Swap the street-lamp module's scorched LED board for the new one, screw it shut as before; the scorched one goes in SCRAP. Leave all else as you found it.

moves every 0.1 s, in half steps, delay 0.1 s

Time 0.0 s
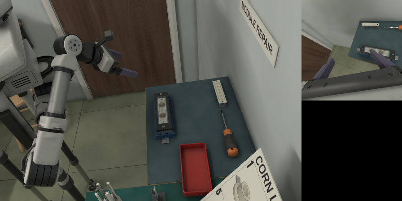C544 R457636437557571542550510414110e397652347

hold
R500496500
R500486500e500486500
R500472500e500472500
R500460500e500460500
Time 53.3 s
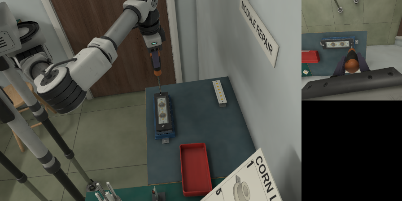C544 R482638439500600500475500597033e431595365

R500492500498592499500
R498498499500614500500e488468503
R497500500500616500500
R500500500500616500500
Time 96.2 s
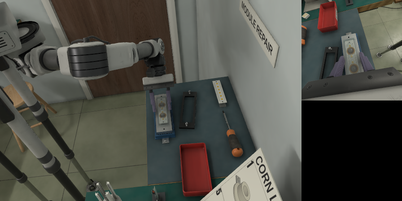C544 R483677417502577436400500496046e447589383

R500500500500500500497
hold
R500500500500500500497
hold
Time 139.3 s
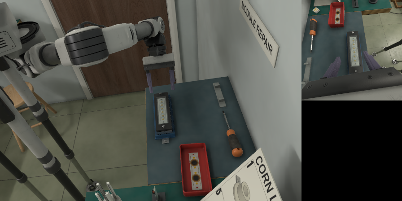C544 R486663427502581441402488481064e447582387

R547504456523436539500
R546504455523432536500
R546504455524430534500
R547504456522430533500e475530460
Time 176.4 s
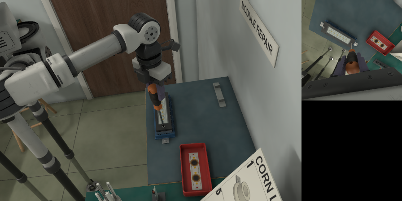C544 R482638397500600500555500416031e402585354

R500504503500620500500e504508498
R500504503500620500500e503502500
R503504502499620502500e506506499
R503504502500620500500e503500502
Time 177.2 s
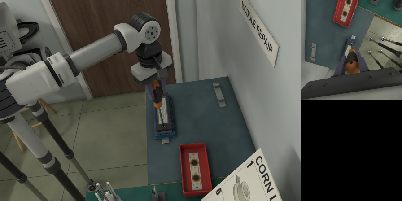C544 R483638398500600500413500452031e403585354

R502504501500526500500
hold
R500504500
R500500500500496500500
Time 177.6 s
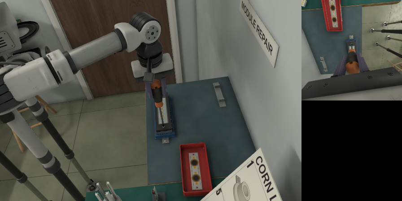C544 R483638398500600500402500481031e403583355

R500486500500480500500
R500468500500456500500
R499462502500428500500
R499468504500406500500
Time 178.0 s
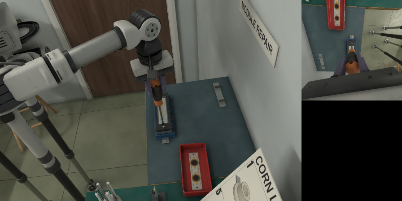C544 R483634398500600500409500459031e403584355

R499480514501394498500
R497492526501392498500
R498498534500392500500e528538497
R499498537500392500500e530530501
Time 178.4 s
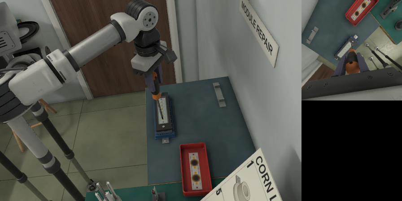C544 R482631402500600500463500407031e407590354

R499500537500392500500e519500508
R499500537500394500500e519498508
R499500537502394501500e523510506
R499500537502392501500e519500508
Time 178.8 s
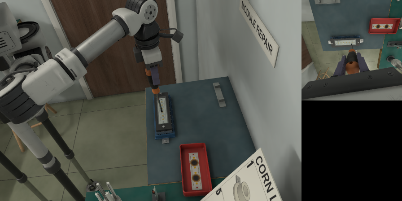C544 R482630410500600500540500408031e412592355

R499500537500392500500e521500509
R499498537501392498500e520496510
R502500537503394500500e520496510
R502500537502394501500e527506511
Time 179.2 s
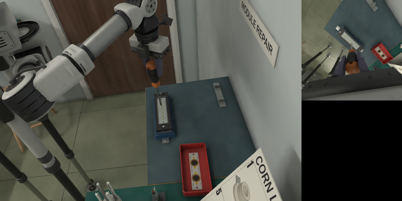C544 R482630417500600500590500456031e416591357

R500500538500392500500e524496514
R500500538501392498500e524498514
R500498538501392498500e527504514
R502498540500392500500e526498515
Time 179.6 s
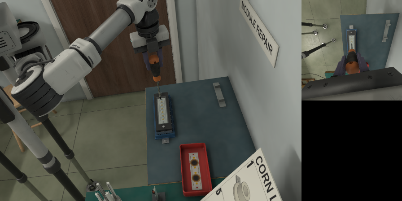C544 R482631426500600500591500542031e422591360

R502500540500392500500e528500517
R501500541500394500500e525496517
R500500538500394500500e525496517
R500504536500394500500e529508518
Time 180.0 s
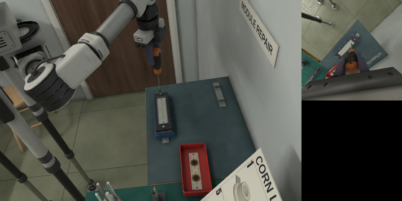C544 R482631434500600500534500594031e428590364

R500510526502406501500e518508509
R500518513503422500500e505502504
R499516504501442498500e500502500
R499512502500460500500
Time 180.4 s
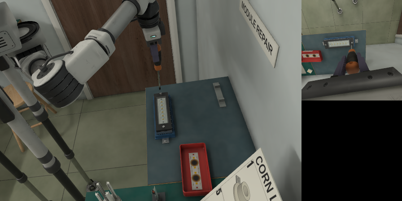C544 R482633439500600500475500597031e430592366

R499510502500474500500
R500506500500484500500
R500502500500492500500
R500500500
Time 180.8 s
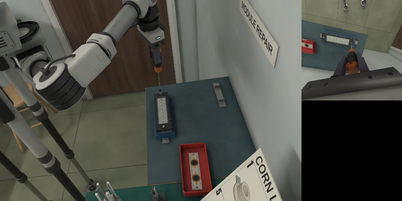C544 R482635439500600500454500589031e431594365

hold
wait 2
R500502500
R500504500
R500508500
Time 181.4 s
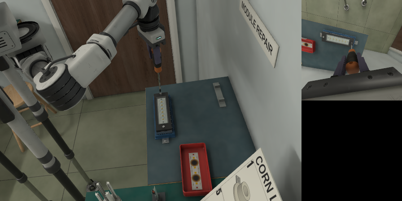C544 R482635439500600500453500588031e431594365

R500510500
R500512500
R499510502
hold
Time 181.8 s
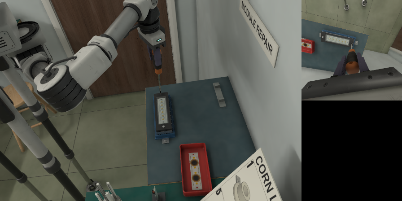C544 R482637439500600500453500588031e431595365

hold
R500502500500500500500
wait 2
R500504500
R500506500500506500500
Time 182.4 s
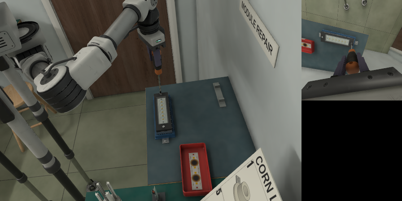C544 R482638439500600500453500588031e431595365

R501506498500546500500
R501506498499588502500
R501506498499608502500
R500506497499612502500e483456505
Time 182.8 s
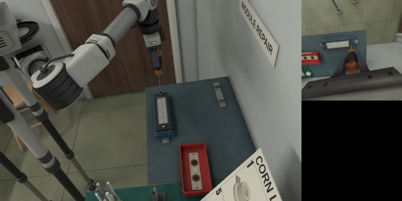C544 R482638439500600500504500600031e429591365

R500506497500614500500
R497506498500614500500e490480503
R498506499499612502500e497494500
R498506499499612502500e501504498
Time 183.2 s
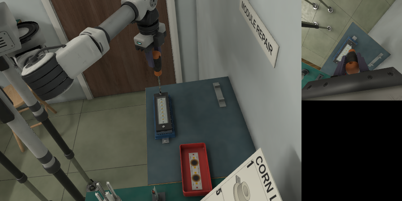C544 R481638439500600500576499565031e427585366

R498506499499614502500e500502500
R497506500499614502500e497494500
R497506500499614502500e500500500
R497506500499612502500e500498500
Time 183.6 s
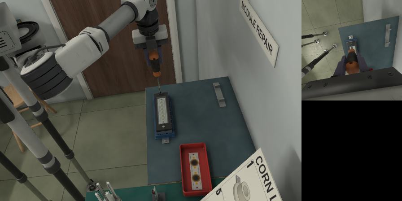C544 R481638439500600500600500498031e426585366

R499506502499612502500e503506500
R499506502499614502500e502500501
R499506502499614502500e503506500
R499506502499614502500e503504500
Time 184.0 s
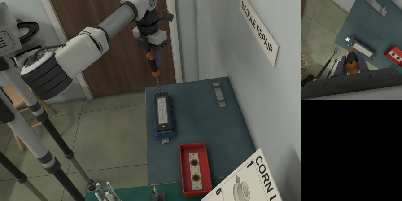C544 R481638439500600500567500425031e427585366

R500506503499612502500e504504501
R500506503499612502500e500492503
R500506503499614502500e503500502
R500506503498614499500e502500501
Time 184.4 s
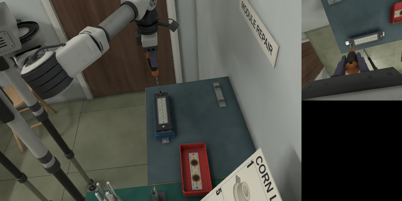C544 R481638439500600500480500402031e427585366

R500506503500612500500e506508502
R502506501499606502500e503500502
R502506501499568502500
R502506501500526500500
